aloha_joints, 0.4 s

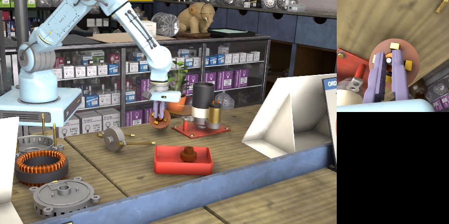R joints 36 44 24 102 -44 46 -86, 546 -187 85, -1 -5 -100, -99 17 0, 9. Torso joints 581. Base. Camera 615 -1601 527, -2 96 -29, 100 3 3
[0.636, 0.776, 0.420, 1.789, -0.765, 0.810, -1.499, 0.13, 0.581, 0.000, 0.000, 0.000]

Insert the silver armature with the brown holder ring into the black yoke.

[0.235, 0.706, 0.150, 1.817, -1.042, 0.963, -1.178, 0.00, 0.581, 0.000, 0.000, 0.000]
